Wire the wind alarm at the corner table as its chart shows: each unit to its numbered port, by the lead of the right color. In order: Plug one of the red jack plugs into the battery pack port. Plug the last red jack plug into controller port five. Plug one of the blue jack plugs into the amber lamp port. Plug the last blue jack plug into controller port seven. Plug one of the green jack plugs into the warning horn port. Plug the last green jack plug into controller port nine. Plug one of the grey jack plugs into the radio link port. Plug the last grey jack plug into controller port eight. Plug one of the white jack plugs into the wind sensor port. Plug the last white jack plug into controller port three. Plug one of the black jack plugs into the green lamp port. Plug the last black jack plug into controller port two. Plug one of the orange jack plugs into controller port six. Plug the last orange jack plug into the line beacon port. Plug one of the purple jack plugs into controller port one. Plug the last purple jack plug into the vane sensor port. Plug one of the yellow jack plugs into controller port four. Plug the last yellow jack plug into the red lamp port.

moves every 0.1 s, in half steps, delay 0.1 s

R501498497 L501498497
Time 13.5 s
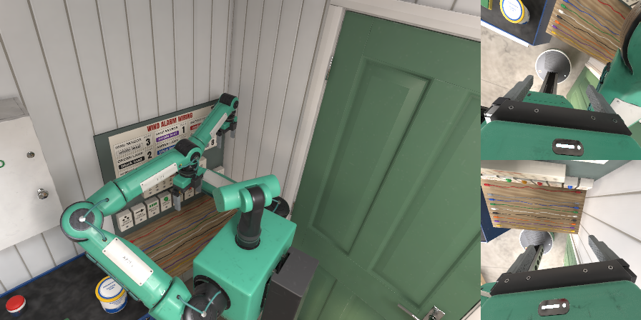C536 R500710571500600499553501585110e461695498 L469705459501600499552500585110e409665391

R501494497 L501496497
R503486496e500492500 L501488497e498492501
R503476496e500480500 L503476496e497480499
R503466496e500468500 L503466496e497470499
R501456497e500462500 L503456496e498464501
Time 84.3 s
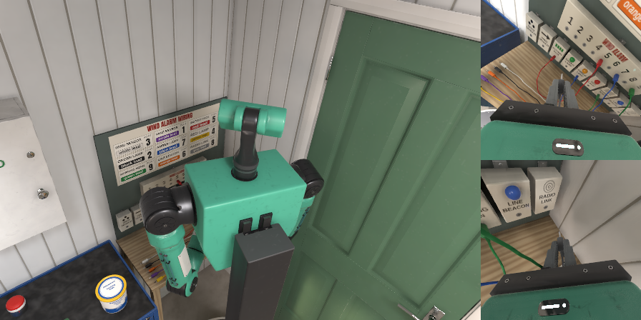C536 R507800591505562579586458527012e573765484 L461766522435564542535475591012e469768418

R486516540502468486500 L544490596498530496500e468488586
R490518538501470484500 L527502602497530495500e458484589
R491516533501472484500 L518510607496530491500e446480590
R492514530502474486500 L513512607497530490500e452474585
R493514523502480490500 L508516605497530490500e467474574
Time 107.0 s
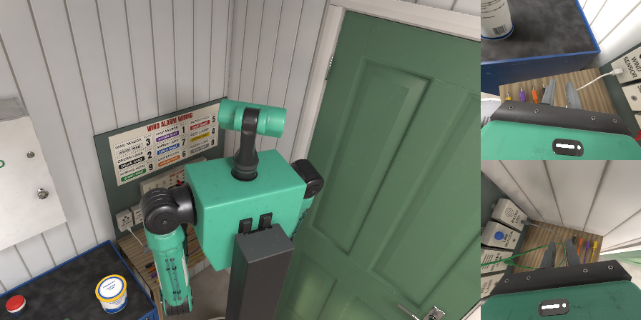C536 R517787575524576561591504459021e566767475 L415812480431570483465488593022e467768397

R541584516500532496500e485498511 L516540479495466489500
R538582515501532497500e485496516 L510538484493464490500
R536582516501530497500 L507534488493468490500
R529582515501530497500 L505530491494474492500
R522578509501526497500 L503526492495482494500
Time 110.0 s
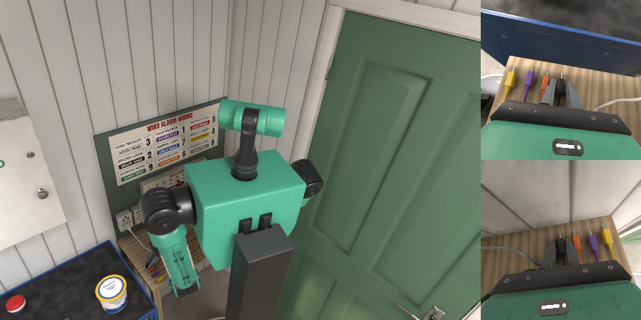C536 R529834582549575545567500426021e554764485 L417835475450574455433500574022e472767416

R499498498500500500478 L502500499502500499478
hold
L501498497
hold
hold
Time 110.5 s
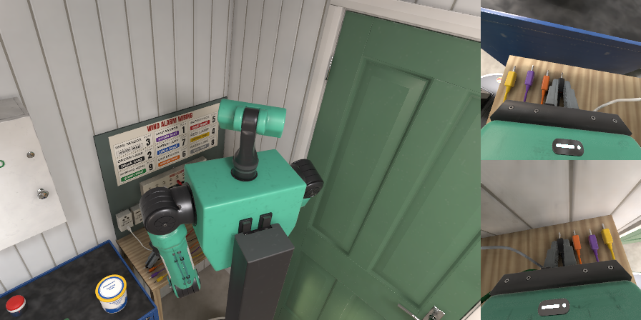C536 R529834582549575545567500426011e554764485 L417835475451575455433500574012e472767415

hold
R501484497 L502488499
R498468496500498500500 L502476499
R497450495500496500500 L503466501501502502500
R497438493501490502500e523508482 L503458501501506502500
R492426493502482504500e533510477 L504446503503514505500
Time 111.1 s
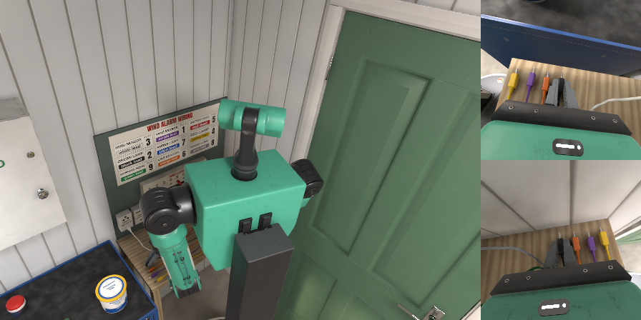C536 R529828582548575545569500427011e555764483 L417831476450575456433499574012e473767414

R488418493501474506500e537510476 L503436505505524506500
R481418489499470507500e534510475 L502432508507530510500
R473420484500468509500e532508478 L503432512507534510500
R463422482502466508500e530506484 L506432517505536511500
R459424480502466508500e526502490 L509432523505536511500
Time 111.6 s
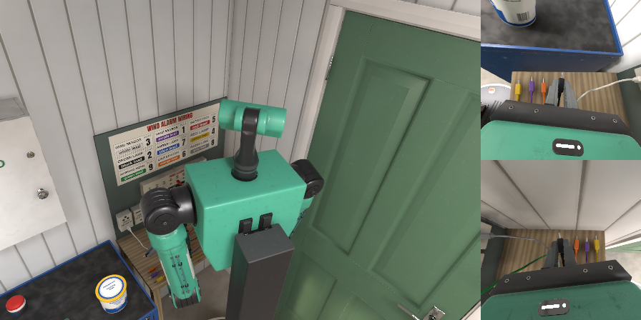C536 R525807579532577555583505445011e565767475 L418814478438573472451492587012e473767403

R457426476499466507500 L511434528503536512500
R455426475500466509500 L512432530503536512500e472500474
R449436467500466509500 L514434529503536510500e469502477
R440450458500466509500 L515436531500536509500e470502483
R436468449500466509500 L516436532497538508500e471502490
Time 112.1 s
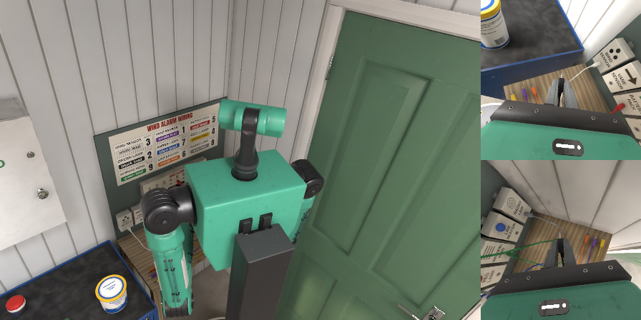C536 R513788573508578562596512474011e571768473 L421797486426567497484486598012e467767395

R431486444500466509500 L517436532496538506500e469502495
R429496441500466509500 L522436532495536504500e469502499
R430498438500466509500 L524438533494536505500
R430498438500466509500 L527442534493536503500
R430500438500466509500 L532446534491536500500
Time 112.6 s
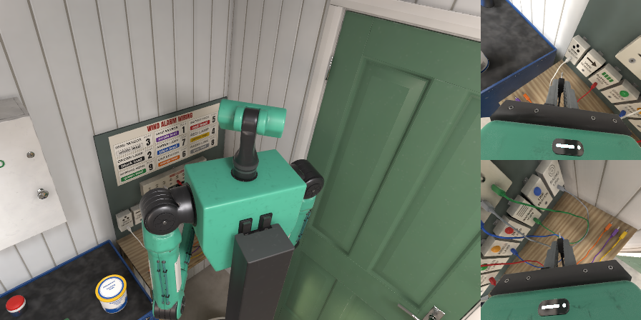C536 R495784558482578560598519504011e573768468 L426780495426564521518490598012e460768394

R429502439500466509500e508500498 L535448536490536498500
R428504442500466509500e507500505 L538450537490536498500
R425512450500466509500e501498511 L536452543489536496500
R421518456500466509500e494498516 L532460549488536494500
R419522461498466510500 L517476558490536494500
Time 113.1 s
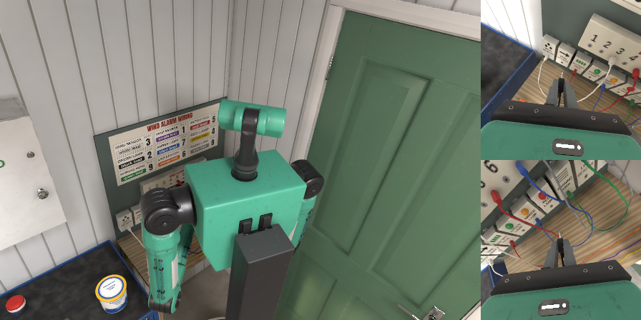C536 R475785543459576551591526534012e574768468 L435767505437567538550497587012e455769401

R417526466498466510500 L503492567490534494500
R419530474500466509500 L491506569492530493500e462498556
R422536484500470509500 L485512565495522494500e464496550
R426540502499478507500 L477518558496512495500e472494544
R433542517500484504500 L474520552
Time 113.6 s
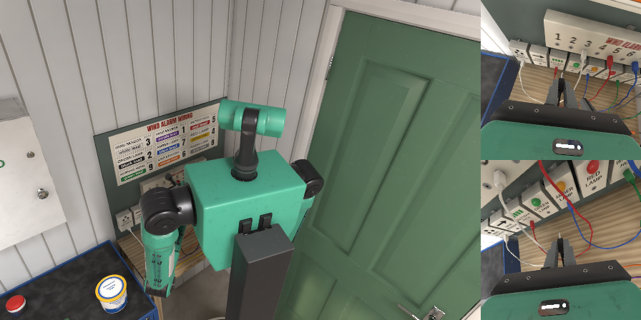C536 R453794536441572536574532559012e569767475 L436766522453574548572501570012e447768416

R439544525 L472522544500502500500
R444544527 L474520539
R452536525 L476518529
R460530519 L479514521
R471522514 L483512515
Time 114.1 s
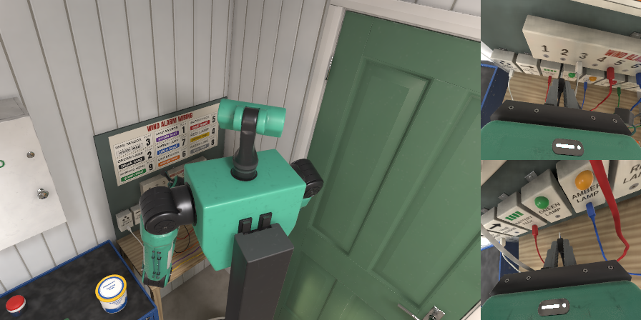C536 R437805541437571531569533564012e556764483 L428771534455575548573501568012e444767423

R481516511 L488508512
R490506507 L495504507
hold
hold
hold
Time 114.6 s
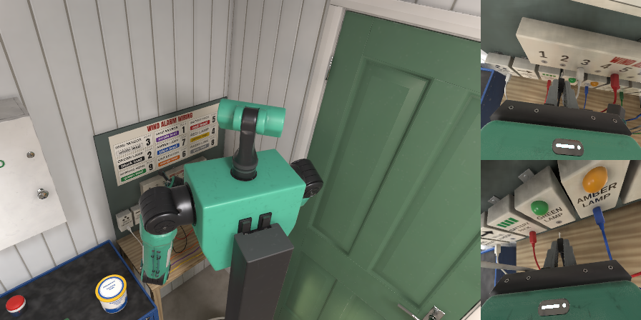C536 R432809544437571531569533564012e550763485 L425774538455575548573501568012e442767425

hold
hold
R502500499
hold
hold
hold
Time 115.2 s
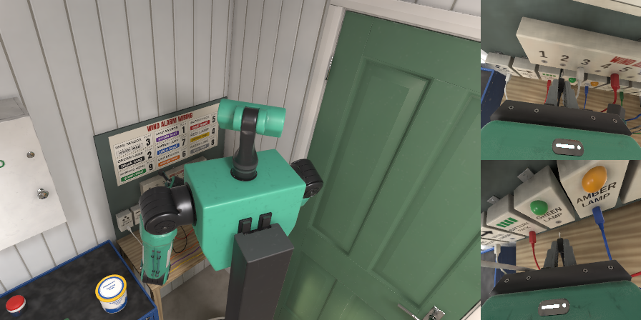C536 R432809544437571531569533564012e550763485 L425774537455575548573501568012e442767425

R501496502 L502496499
R498496505 L500496500
R497496508 L496494502
R497496508 L496494502
R497494508 L497496504
R495494509 L497496504
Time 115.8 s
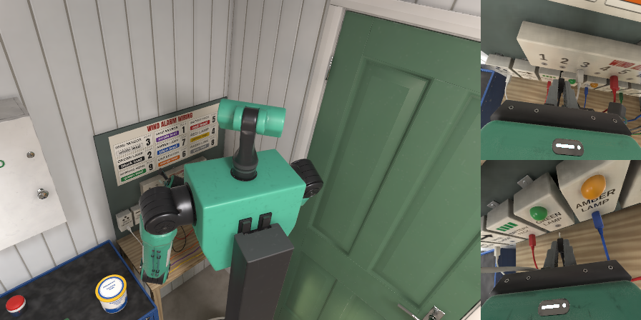C536 R431809546437571531569533564012e549762487 L424773538455575548573501568012e442766426

R495496509 L495496504
R495496507 L494496505
R495496507 L494496505
R495496507 L495496507
R494498505 L495498507
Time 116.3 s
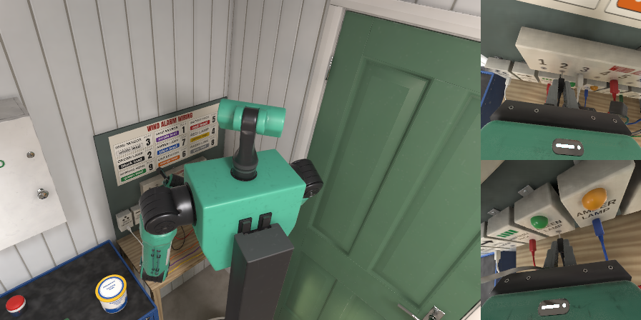C536 R429808549437571532569533564011e547761489 L423773540455575548573501568012e441766427

R494500505 L495498507
R493498508 L493496508
R494496510 L492496511
R493496512 L490496511
R491496513 L490496511
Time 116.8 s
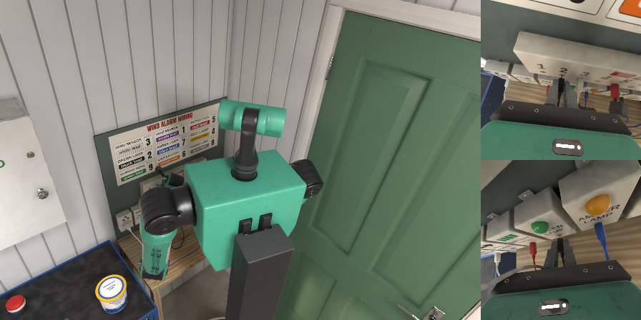C536 R427808550437571531569533564011e545760490 L421773542455576547573501568012e440765429

R491496513 L490494511
R488496517 L487496515
R486498518 L484496519
R485498520 L484496519
R488496517 L487494515
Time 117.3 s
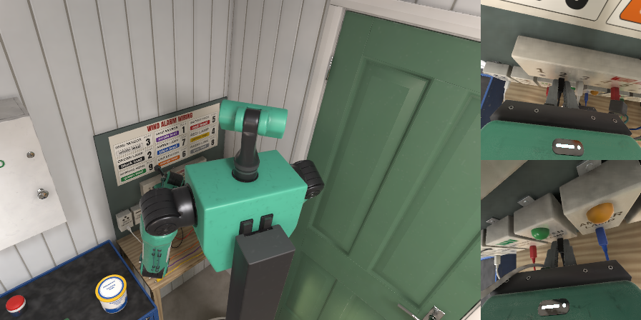C536 R426808551437572530569533564012e543758492 L420773543455576547573501568012e440765431

L486494518505500502500
hold
hold
R493496512 L490496511
R496496506 L496496506e492500493
R503496501 L500496500
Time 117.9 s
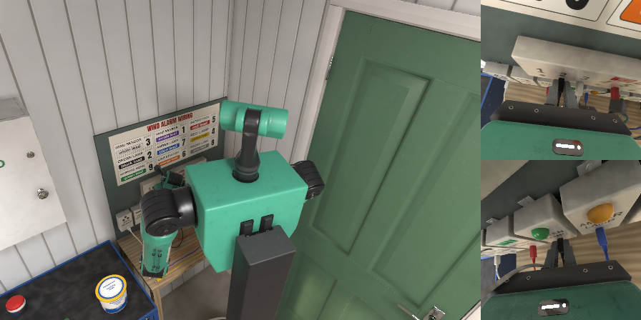C536 R426808551437572530569533564011e542758492 L420773543455576547573501568012e440765432

R505496497 L505496496
R505496497
R505496497
hold
hold
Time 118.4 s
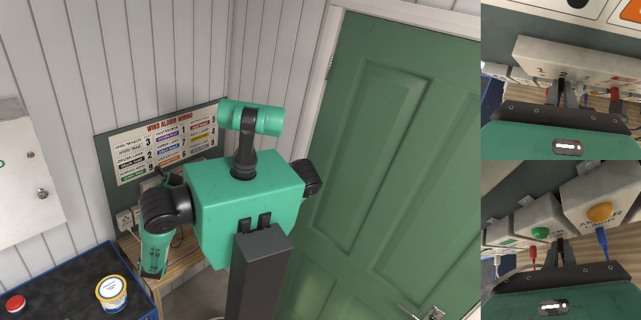C536 R426808551437571531569533564011e544759491 L420773543455575548573500568012e439765430

R505496497501500502510 L505496496501500502510
hold
L505496497500500500500
hold
R507494497 L503494496
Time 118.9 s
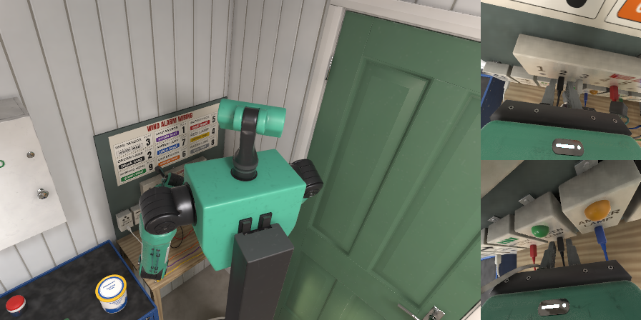C536 R427808551436570531569534564021e545760491 L421773542455575548573500568022e439765429

R516482492 L508486489
R528470484e532510498 L518474482
R539456479 L525464474
R548446475 L531456467
R555438471500502500500 L534452459
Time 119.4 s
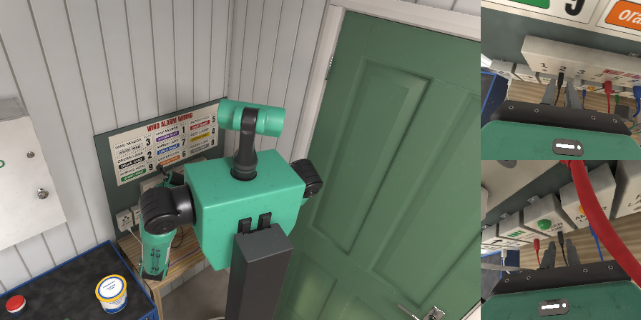C536 R433801548436570531569534564021e551762489 L424767538455575549573500568022e441766429

R560436471499506498500 L537458451501498502500
R562438472500512496500 L536472441501494502500
R571448477502520495500 L536486432504484503500e525510459
R583466484501530493500 L534496428507476505500
R593484491500534491500 L532500427510470506500
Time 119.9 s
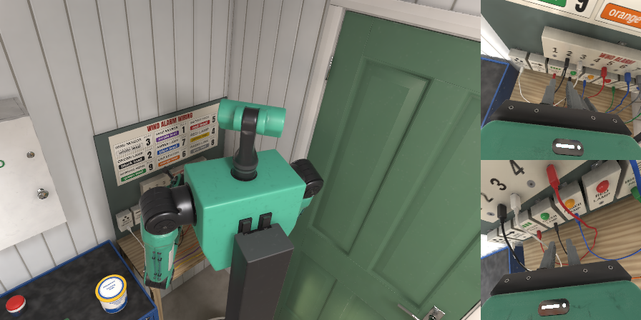C536 R451786541442572539577531556021e564766481 L433759524450573547568500573022e446768422

R596496496500536491500 L531504425511466508500
R598504502500536491500 L525510426511462508500
R598508506500536491500e533504453 L516520426512462506500e538500444
R595508514500536491500e527502465 L501534433511464504500e524498444
R592506529500538491500e517502476 L481548442510464502500e518496449
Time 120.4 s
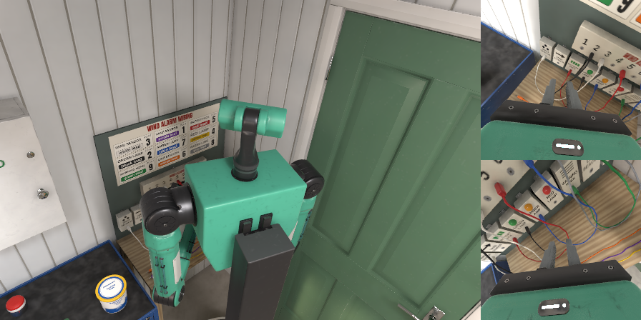C536 R476786542463576553592525528021e573768467 L439763504433565535541495591022e458769407

R587504543500538491500 L469558453509462500500e519496460
R582502556499536489500 L464560457508462498500e517496470
R579500562499536489500 L465562459508462498500
R577498563500536491500 L469564457507462497500
R576500561502536490500 L475566457504462494500
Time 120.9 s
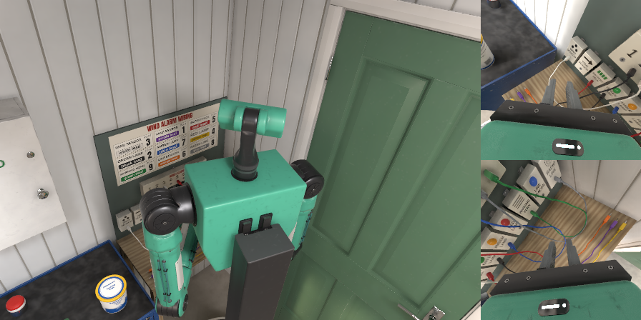C536 R499787555488578561598518496021e575769464 L431779493424564515508487599022e462768396

R577502559502536490500 L481564456503464492500
R575512555500536491500 L485566454501464493500e526498499
R573528547500536491500 L487568455500462491500e523498502
R570548535500536491500 L487568455499462489500
R562564523500536491500e490498507 L489570454497464490500
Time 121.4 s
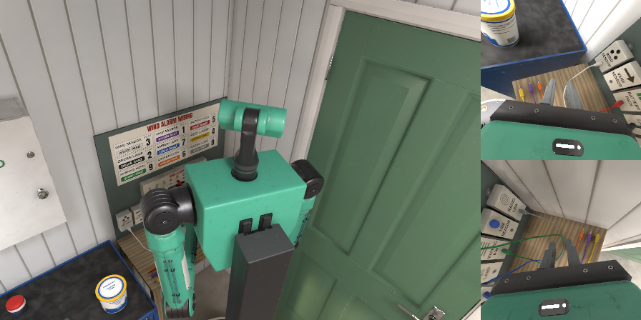C536 R519792570515578561593510464021e572768468 L426797481428569490473486595022e470767394

R556570515500536491500e486500509 L491570458495464489500
R554572512502536490500e480500510 L492570460495464489500
R546574509500534491500e475498512 L493568468495464489500
R537576509500532491500e467496520 L495564476493466490500
R525572506500528491500e466494525 L498558486493472490500
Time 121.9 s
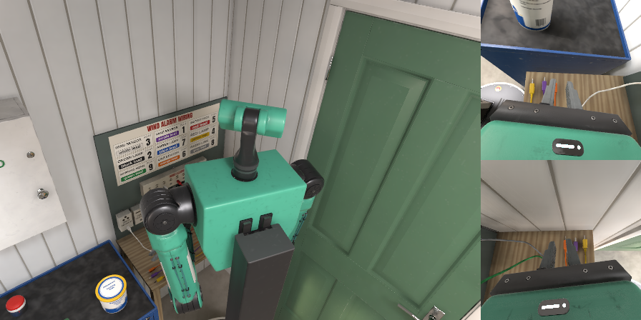C536 R533812574539576552577503436021e568768471 L424816471443574464442494581022e476767400

R515562504499522494500 L496550491495482494500
R508550503501514497500 L497540495496490497500
R504538500 L497528495
R504522498 L498518496502498499500
R502508499
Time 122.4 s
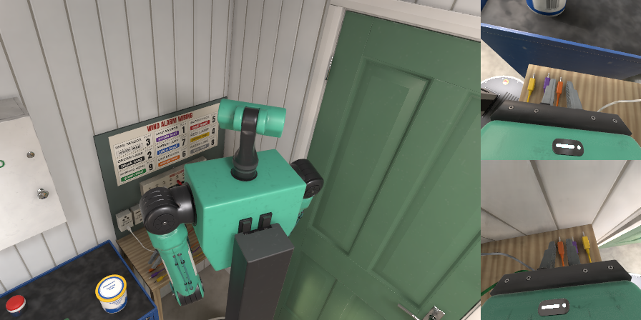C536 R535826576549574545567501426021e561767476 L423827469450574454432500573022e476767408

hold
hold
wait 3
R498498496
hold
hold
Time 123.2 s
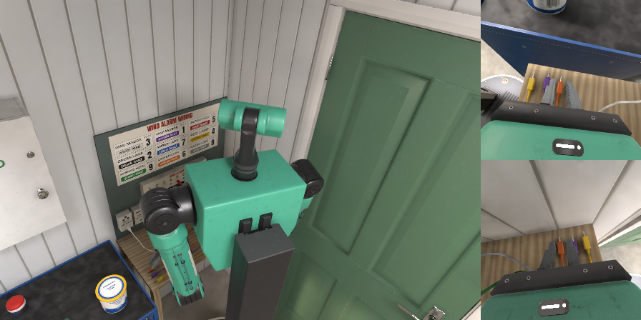C536 R535827576549574546568501426021e561767476 L423827470451574455432499573022e476767408

hold
R498508501 L499512498
R496520502499500498500 L499526498
R496528502 L499532498499500498500
R498526501 L500528500
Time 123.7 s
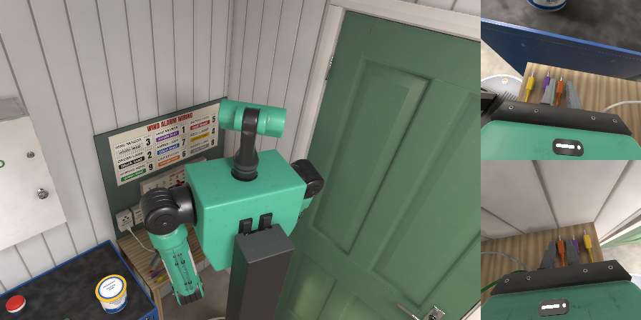C536 R535829576549574545568500426021e560766477 L423830470451574455432499573022e475767408

R499516498 L500518500500500500500
R499506498 L501508497
hold
hold
hold
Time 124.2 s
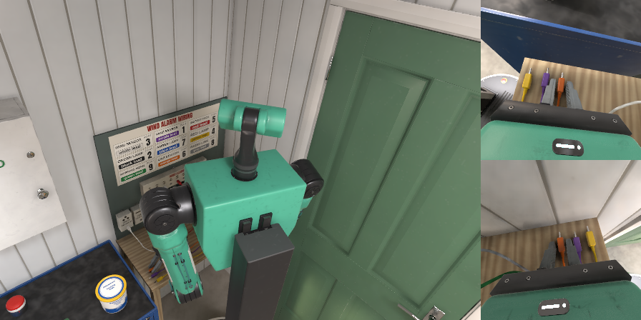C536 R534833576549574545568500426021e559766478 L422835470451574454432500573022e475767410

R501498497500500500478 L499500498500500500478
hold
hold
hold
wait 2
R499490498 L502484499
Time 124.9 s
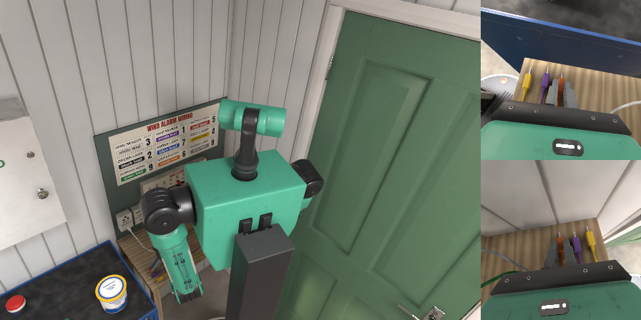C536 R534833576549574545568500426012e559766478 L422835470451574454432500573012e475767410

R499482498 L503466501500502500500
R498476496 L503446501501504502500e502500486
R498470496500498500500 L504434503504508503500e502500477
R498464496500492496500 L505420506504516505500e503498470
R498458496501484493500 L507412510505522506500e501498466
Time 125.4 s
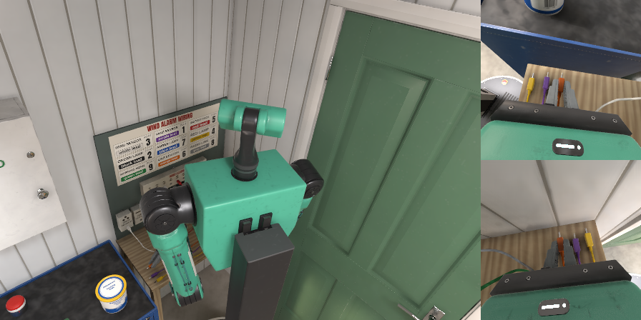C536 R534829576549574545568500427012e560767477 L423825471449575457434499576012e476767406

R496452497499476489500 L509410523507528510500e495498471
R493448499499470485500 L509414533507530510500e490500480
R482448500499466485500 L511416541507532510500e484502490
R472452498499464485500 L514416547507532510500e483504497
R462458498499466485500 L514418549507532510500e489502505
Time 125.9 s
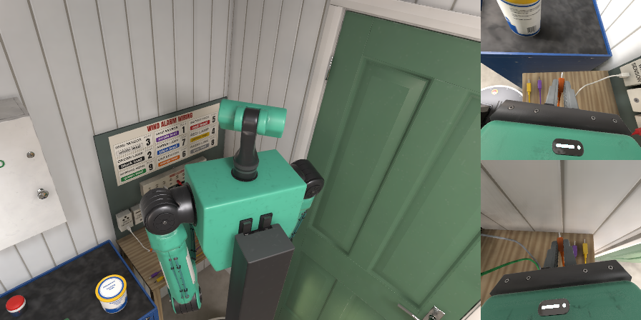C536 R532817576545569556582491444012e567768474 L425802478435573476456490589012e474767399

R455466499499466485500 L514420549504532509500e514498511
R449472500499466485500 L524424551503532510500e519498517
R447476501499466485500 L535430554503532510500e505500520
R447478501499464485500 L546440558502532508500e496502524
R446478499499464485500 L554450561501532506500e496502529
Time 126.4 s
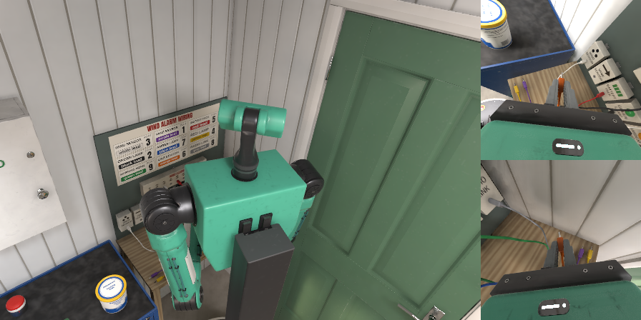C536 R520808576535564568594478472012e569767475 L431782492426567500485484597012e475767402

R446478499499466485500 L558458561500534504500
R446478499499466485500 L560458560498534505500
R445478497499466485500e506496526 L562458559497532504500e497502539
R444478498499464485500 L564458560496532502500e485502547
R446480504499464485500 L562462561496534500500e481500553
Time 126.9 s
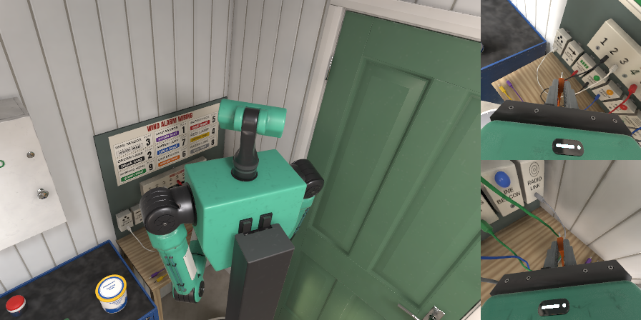C536 R505803576521560577593464503012e571766480 L446770508426564522515485598012e475767410

R446484508499466485500 L558466565494534501500e474500561
R451496519499466485500 L546476573493534499500e467498571
R460506532498466486500 L531488583492532497500e474494570
R473514542498464486500 L519502591493532495500e467490571
R483518544499464485500 L513508591493532495500e464488568
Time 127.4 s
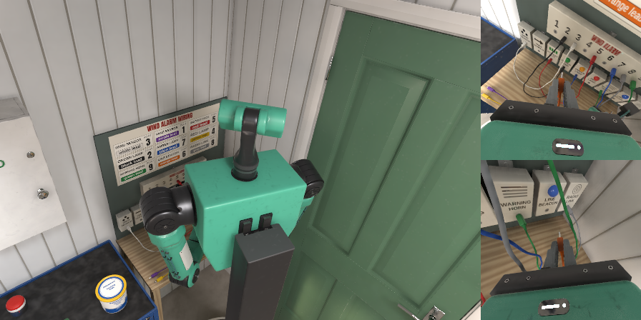C536 R492801580505559581581451531012e571764489 L460763527435566539544490589012e469766427

R489520541500466487500 L506512592493534495500e469486564
R490518536498470487500 L503514590492532493500e477484558
R492516530499476489500 L494520585494530492500e474484552
R493514528499482494500 L485524576495526494500e471486545
R493512523 L476526560497518495500
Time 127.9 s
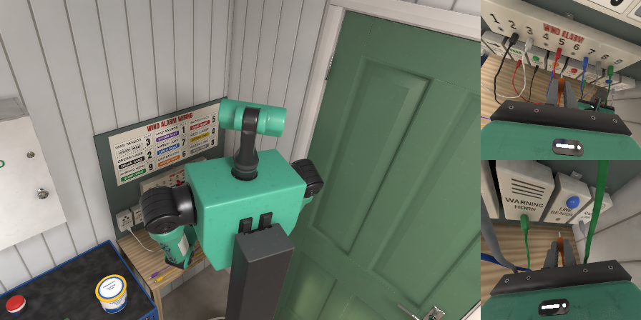C536 R488806591489560579563442552012e574759500 L462767552452572550567494574012e461763443

R496508520499498498500 L471524545498510496500
R497506512 L474522530
R498504510 L481516520501502497500
R498500505 L489506510
hold
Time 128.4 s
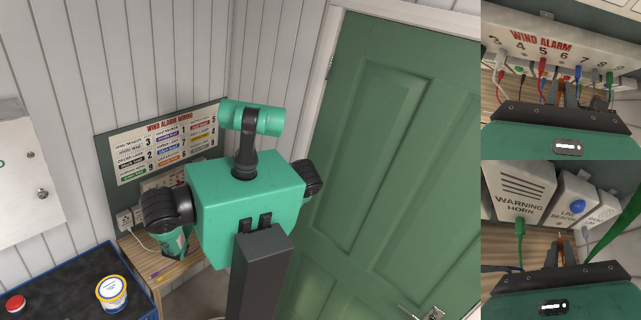C536 R487809596487561579559441555012e572758504 L456773564458574553574493567012e456760449

hold
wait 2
R499498498 L497498499
R496496502 L494498501
R493494503 L489496501
R491494504 L489496501
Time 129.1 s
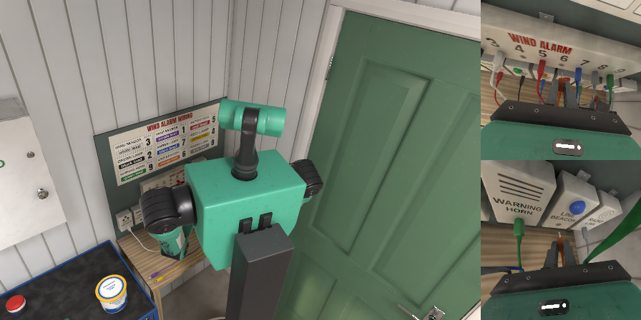C536 R487809597487560579559441555012e571758504 L455774565459574553574493567012e456760450

R493494503 L489496501
R494494505 L490496503
R494496505 L491496504
R492496506 L492498506
R492496506 L492498506
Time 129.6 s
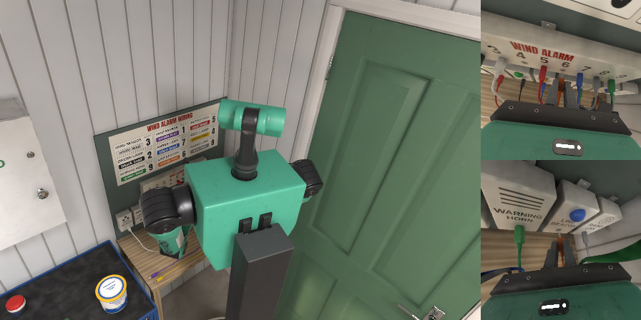C536 R485808599487560579559441555012e569757505 L452773566459574553574493567012e455760451

R492498506 L492498506
R492498506 L492498506
R491496509 L490498507
R489496510 L488498508
R488496512 L487498511
